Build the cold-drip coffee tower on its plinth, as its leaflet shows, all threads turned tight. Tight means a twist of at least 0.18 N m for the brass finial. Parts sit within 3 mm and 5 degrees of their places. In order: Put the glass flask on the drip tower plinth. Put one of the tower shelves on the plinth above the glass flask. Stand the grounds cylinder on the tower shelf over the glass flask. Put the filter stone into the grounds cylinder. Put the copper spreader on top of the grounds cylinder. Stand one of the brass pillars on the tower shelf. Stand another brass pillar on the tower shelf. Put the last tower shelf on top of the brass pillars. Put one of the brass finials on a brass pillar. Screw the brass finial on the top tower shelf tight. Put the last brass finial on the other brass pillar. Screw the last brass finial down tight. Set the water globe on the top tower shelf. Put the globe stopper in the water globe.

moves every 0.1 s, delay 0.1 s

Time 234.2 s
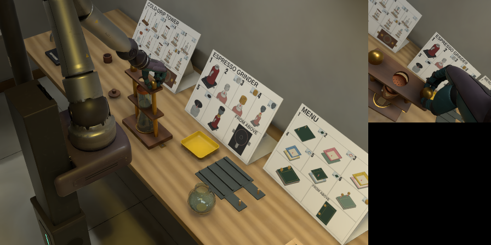C541 R470773619500600500580500561017t516528624i524563625m507560625r490543556l478542551e410651564

R499499500501538500500e419562520
R499499500501548499500e421579522
R499499500500558499500
R499498500500565499500
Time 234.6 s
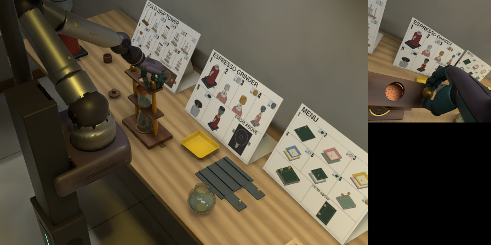C541 R470773619499600500596501527017t516529624i524563625m506560625r490543556l478542551e383670571

R500499500500568499500
R500499500500569499500
R500499499500569500500
R500499499500570500500
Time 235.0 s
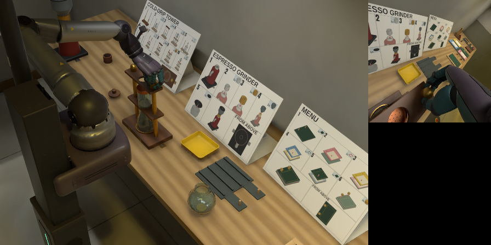C541 R469773619501600501584500446017t515529624i524563625m506560625r490543556l478542551e373695581

R500499499500569501500e548522541
R500499499500569501500
R500499499500565501500
R500499498499558501500e552494523
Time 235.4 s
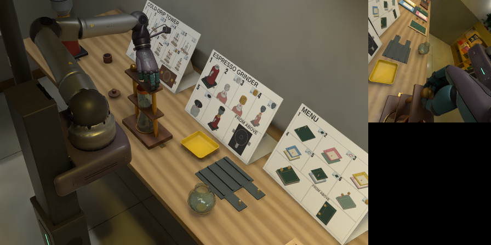C541 R469773619501600501530501405017t515529624i524563625m506560625r490543556l478542551e386704595

R500499498499543501500e542484513
R501499498500525501500
hold
hold
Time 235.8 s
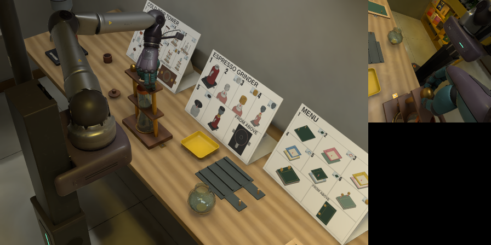C541 R469773619501600500475500403018t515529624i524563625m506560625r490543556l478542551e400701601

Rt503516495m500495498
hold
Rt502512497i499493498m500496499
Rt501504499i500498499m500499499
R500499498500499500500t501499500i500501500m500501500
R500499498500498500500t501497500i500503500m500503500
R500499498500494500500t501495500i500505500m500505500
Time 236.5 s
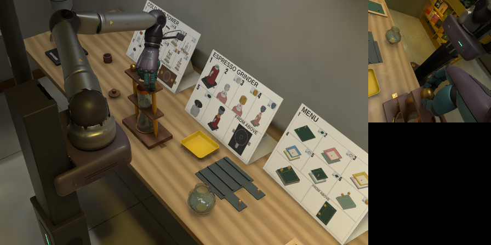C541 R469773619500600501474501403019t514528624i524563625m506561625r490543556l478542551e401700601

R500499498500482500500i500505500m500508500r500498504l501498502
R500499498500468500500t500498500r500499503l500499503
R499499498500453500500t500501500r500498507l501498506
R500499499499443499500t500501500r500500504e456492476
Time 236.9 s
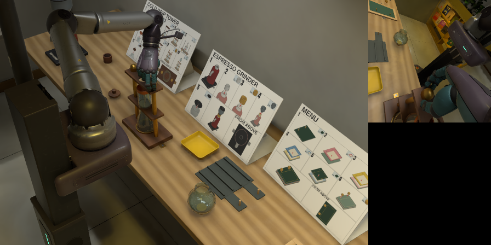C541 R469773619500600501490501400030t515523624i524569625m506569625r490542558l479540553e397699599

R500499499499437499500r500499503l500500503
R500499499499435499500r500500502l500500502
R500499499499434499500r500500502l500500502e460477461
R500499499500434499500r500500502
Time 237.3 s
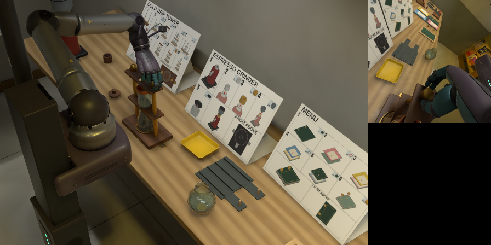C541 R469773619500600501555501416030t515524624i524569625m506570625r490541563l478540558e384695590

R500499499500433499500r500500502
R500499499500433499500
R500499499500433499500r500499501
R500499499500435499500
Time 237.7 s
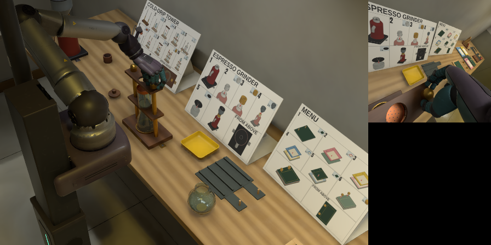C541 R470773619499600500597501477030t515524624i524569625m506570625r490541565l478539559e377682577

R500499499500441499500
R499500500501448499500
R499499500501454499500
R499498500501459500500
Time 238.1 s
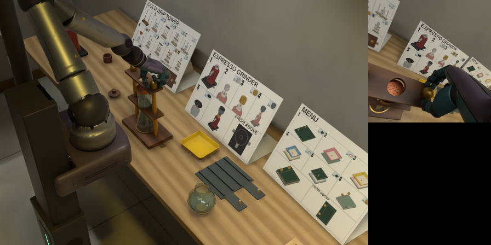C541 R470773619500600499589501545030t515524624i524569625m506570625r490540566l479539559e396659568

R499498500501463500500
R499498500501466500500e574479477
R499498501501468500500
R499498500501468500500e560491478
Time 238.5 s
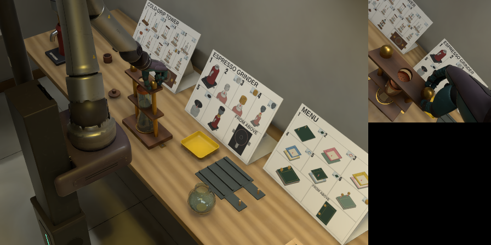C541 R469773619501600499561500579030t515524624i524569625m506570625r490540566l479539559e424647561

R499497500501468501500e557495478
R500498499501474501500
R500498498
hold
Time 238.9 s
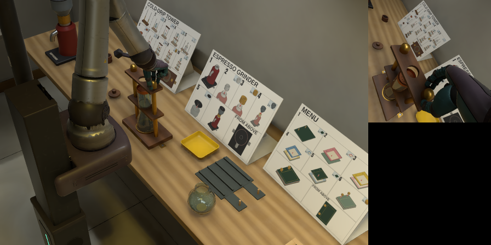C541 R469773620501600500529500596030t515524624i524569625m506570625r490540566l479539559e442645554

hold
hold
hold
hold
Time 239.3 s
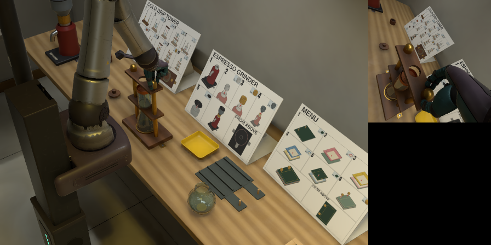C541 R469773620501600500524500597030t515524624i524569625m506570625r490540566l479539559e445645553

hold
hold
R500500498
hold
hold
R500499498
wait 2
Rt500504500i500495500m501495500
hold
Rt500504500i500495500m500495500
Rt500499500i500495500m500495500
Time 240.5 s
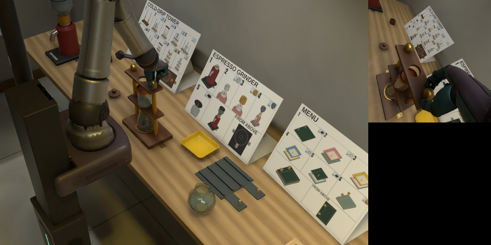C541 R469773619500600500524500597026t515526624i524567625m506568625r490540566l479539559e445645553

Ri500495500m500495500
Ri500499500m500495500
Rt500504499i499498499m500499499
Rt500511498i499496498m500497498r500500498l500500499
Rt501512497i499494498m500496497r500500497l501500497
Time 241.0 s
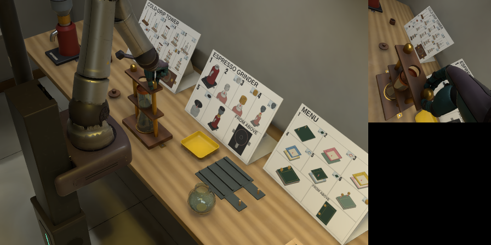C541 R469773620500600500524500597021t515526624i524563625m506562625r490540566l479539559e445645553

Rt501510498
R500499498500502500500t501510498m499495498r500500497
R500499499500510500500r500500497l501500498
R500499498500520500500l500500498
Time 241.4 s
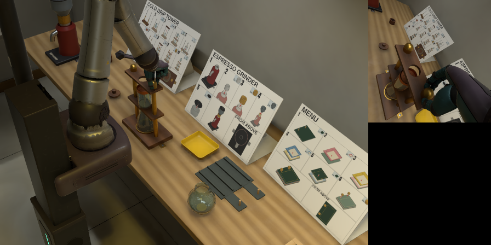C541 R469773619500600500525500597019t515528624i524563625m506562625r490540562l479540556e445645553

R500500498500526500500r500500497l500500498
R500500498500530500500t501511497i499493498l500500498
R500500498500531499500t502512497i499492498m500495498r500501497l500501498
R500499498500533499500t502514496m500494498l500501498
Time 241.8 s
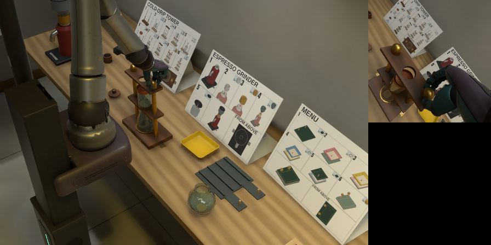C541 R469773619500600500548500588019t514528624i524562625m506561625r490540559l479540554e432645558

R500499498500533499500i498491497l500501498
R501499498500537499500r499501498
R501500498500547499500l500501499
R501499498501558499500
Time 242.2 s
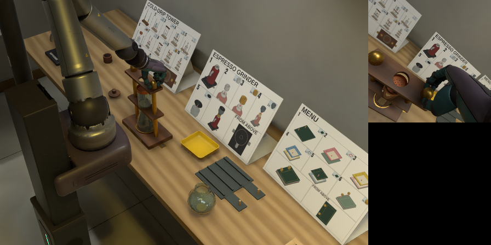C541 R470773619500600500581500558018t515528624i524562625m506561625r490541557l478541551e409651564

R500498499501566499500t502514496r500502499
R500498499501569499500e443571532
R500499499500570499500
R500499498500570500500
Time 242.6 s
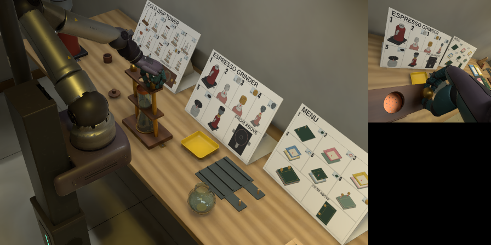C541 R469773619500600500600500498018t514528624i524562625m506560625r490543556l478542551e382672573

R500499498500570500500
R500499498500570500500
R501499498499571501500
R501499498499571501500
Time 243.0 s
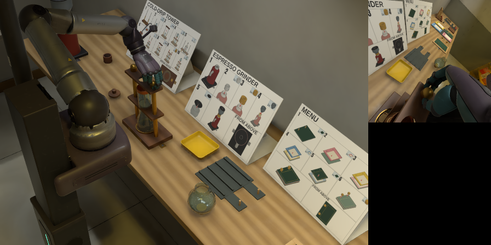C541 R469773619501600501561500421018t514528624i524562625m506561625r490543556l478542551e382688586

R501499498500571501500e552520535
R500499497500570501500
R500499497500570501500
R500499497500567502500
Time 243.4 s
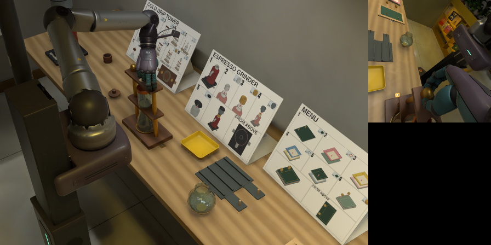C541 R469773619502600501485501401018t514528624i524562625m506560625r490543556l478542551e397695598

R501499497500561502500e540500511
R501499497501550502500t503515496m500496499
R501499497500532501500
hold
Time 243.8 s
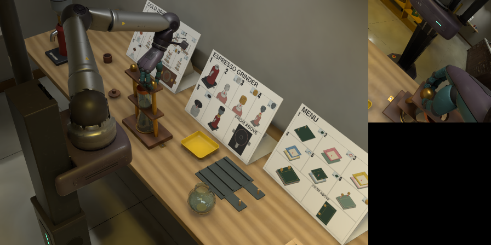C541 R469773619501600500427501431018t514528624i524561625m506560625r490543556l478542551e410696602

hold
hold
hold
Rt502510498i499495499m500498499
R501499497500499500500t501502500i500499500m500499500
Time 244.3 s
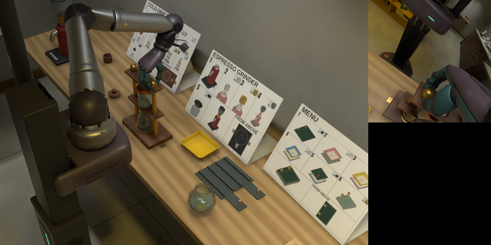C541 R469773619501600500422501438018t514528624i524561625m506560625r490543556l478542551e412696603

R501499497500498500500t500498500i500502500m500502500
R501499497500494500500t500497500i500504500m500504500
R501499497500481500500t500496500i500505500m500505500
R501500497500466500500e483504498
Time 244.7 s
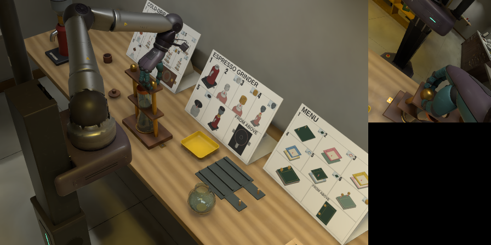C541 R469773619501600500425500434024t514524624i524564625m506563625r490543556l478542551e412696603

R500500498500450500500t501499500i500503500m500505500r500499502l500499501
R500499498500440500500t501501500i500502500r500498504l501498503
R500499499500434500500i500502500r500499503l501498505e455498484
R501499498499431500500r500499506
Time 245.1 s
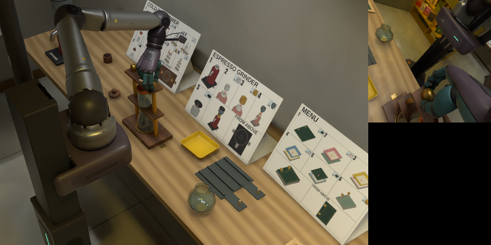C541 R469773619500600501471501404030t515523624i524568625m506568625r490541558l478540553e405696601

R501499499499430499500m500501500
R501498499499430499500r500500504l500500502
R501498499499430499500r500500502l500500502
R501499499499430499500r500500502e461473459
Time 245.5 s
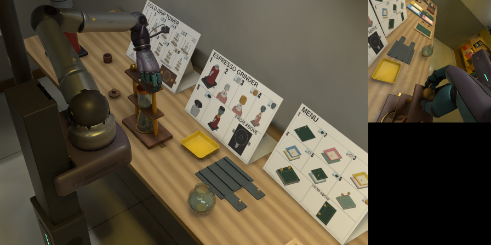C541 R469773619500600501548501412030t515524624i524569625m506569625r490541563l479539557e389692592

R500499499500430499500l500500502
R500499499500431499500
R500499499500431499500r500499501
R500500499500431499500
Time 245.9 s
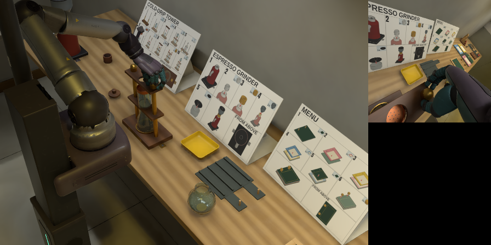C541 R470773619499600500596501473030t515524624i524569625m506569625r490541565l478539559e380681579

R500500499500433499500
R500500499501436499500
R499499500502444499500
R498499500502452500500
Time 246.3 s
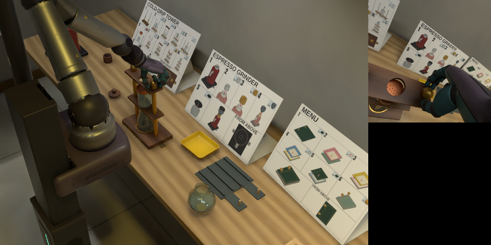C541 R470773619500600498589501547030t515524624i524569625m506569625r490540566l478539559e395660569

R498499500501459500500e580469476
R499498500501463500500
R499498500501464500500e567485478
R499498499501465501500t499500500e562491479
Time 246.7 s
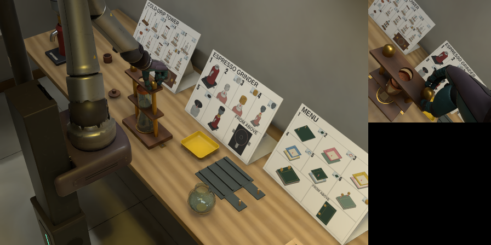C541 R469773619501600499557500582030t515524624i524569625m506569625r490540566l478539559e422647561

R499498499501469501500
R499498498501480501500
R500499498501490501500
hold
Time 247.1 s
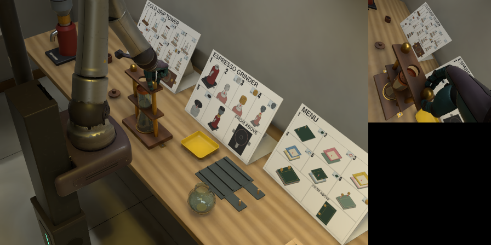C541 R469773619501600500528500596030t515524624i524569625m506569625r490540566l478539559e439645556

hold
hold
R500499498t500503500i500497500m500497500
Rt500505500i500495500m500496500
Rm500496500
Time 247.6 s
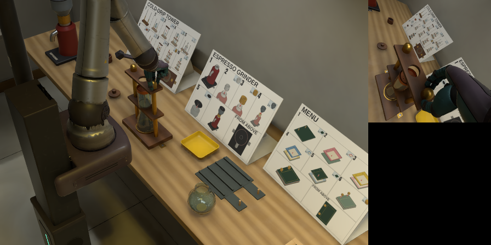C541 R469773619500600500527500596029t515525624i524569625m506569625r490540566l478539559e441645555

Rt500499500i500495500m500496500
Ri500495500m500496500
Ri500495500m500496500
Ri499500500m501495500
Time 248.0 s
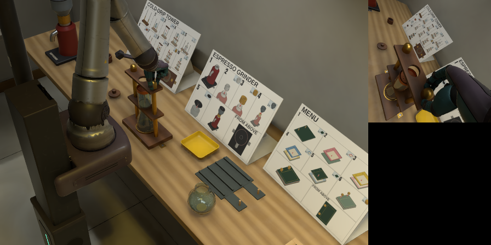C541 R469773619500600500527500596022t515525624i524562626m506563625r490540566l478539559e441645555

Rt500501500i499499500m501500500
Rt501507499i499496499m500498499
Rt501513497i499493498m499496497r500500497l501500498
R500500498500501500500t501514496i499492497m499494497
R500500499500509500500t501512497i499492498m500494498r500500497l501501497
R500499499500519500500t501511498r500500497
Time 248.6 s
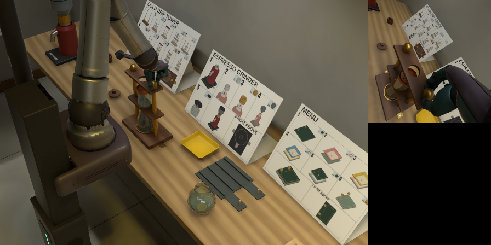C541 R469773619500600500527500596019t515527624i524561625m506562625r490540563l479539557e441645555

R500499498500527500500r500500497l501500498
R500500498500532500500r500500497l500500498
R500500497500534499500t502513497r500500497l500500498
R501500497500535499500t502514496i498492497m499493497l500500498
